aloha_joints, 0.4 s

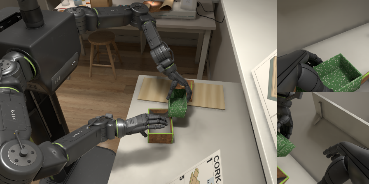R joints 85 52 -123 126 -38 -55 119, 506 -85 960, 63 35 -69, 61 32 72, 81, tips 12 -10 103, 18 89 104, 3 90 106, -11 90 102, -23 85 87. L joints 81 50 -96 108 49 -49 91, 558 122 931, 1 -43 -90, -99 -14 6, 69, tips 13 3 105, 18 -79 106, 4 -78 106, -10 -78 102, -23 -90 84. Torso joints 729. Base. Camera 632 -608 1602, -25 71 -66, 95 30 -3
[1.405, 0.873, -1.673, 1.888, 0.854, -0.849, 1.587, 0.86, 0.013, 0.003, 0.105, 0.018, -0.079, 0.106, 0.004, -0.078, 0.106, -0.010, -0.078, 0.102, -0.023, -0.090, 0.084, 1.488, 0.903, -2.148, 2.206, -0.661, -0.959, 2.077, 1.00, 0.012, -0.010, 0.103, 0.018, 0.089, 0.104, 0.003, 0.090, 0.106, -0.011, 0.090, 0.102, -0.023, 0.085, 0.087, 0.729, 0.000, 0.000, 0.000]

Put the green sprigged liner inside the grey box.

[1.339, 0.687, -1.643, 2.095, 0.560, -1.221, 2.011, 0.66, 0.013, -0.003, 0.106, 0.018, -0.075, 0.106, 0.004, -0.075, 0.106, -0.010, -0.077, 0.102, -0.023, -0.089, 0.085, 1.488, 0.902, -2.148, 2.206, -0.660, -0.959, 2.076, 1.00, 0.012, -0.010, 0.104, 0.018, 0.088, 0.105, 0.003, 0.090, 0.106, -0.011, 0.090, 0.102, -0.024, 0.087, 0.086, 0.729, 0.000, 0.000, 0.000]
